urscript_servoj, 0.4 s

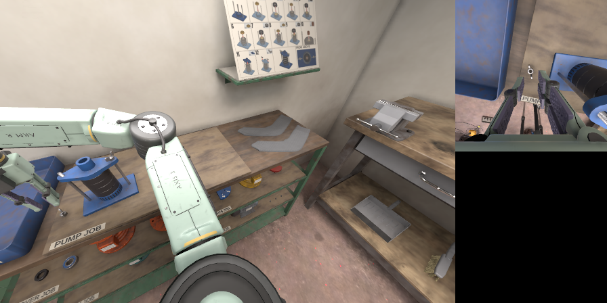R joints -18 105 -81 82 -76 101 67, 506 488 96, 1 -1 -100, 58 -82 1, 26. Torso joints 570. Base. Camera 239 -7 487, 74 -7 -67, -9 -100 0
servoj([-0.3071, 1.8337, -1.4172, 1.4338, -1.3322, 1.7624, 1.1673])
rq_move(200)
set_torso([0.570])
set_base([0.000, 0.000, 0.0000])

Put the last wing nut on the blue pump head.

servoj([-0.2866, 1.7797, -1.4368, 1.4870, -1.3759, 1.7171, 0.9808])
